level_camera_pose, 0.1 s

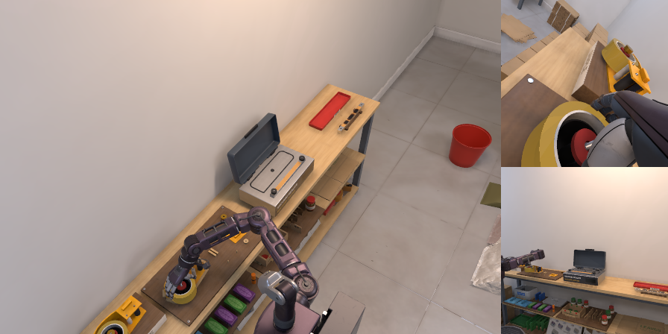R -316 1551 863, 0 100 0, -72 0 -70, 81, tips 14 -22 98, 18 93 101, 4 94 104, -10 91 102, -23 87 86. Base. Camera 2390, -2 72 70, 100 3 0
R421888466500600500428500430081t500500500i500500500m500500500r500500500l500500500 B500500500

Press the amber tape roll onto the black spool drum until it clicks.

R421891466501600500428501430081t500529508i499485504m499490501r500495501
